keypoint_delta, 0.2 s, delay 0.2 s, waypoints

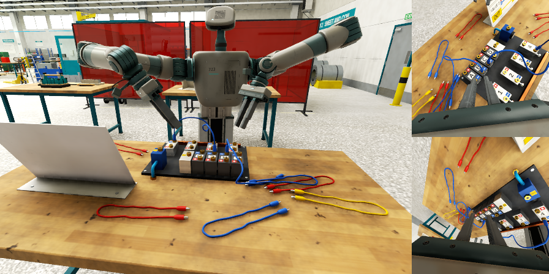R -107 230 723, 57 82 5, -43 24 87, 34. L 143 274 858, -41 86 -30, -61 -1 79, 22. Base. Camera 1327, 0 36 93, 100 0 0

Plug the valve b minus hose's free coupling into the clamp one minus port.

R501500499499501501499501501 L568432460518513514530519526
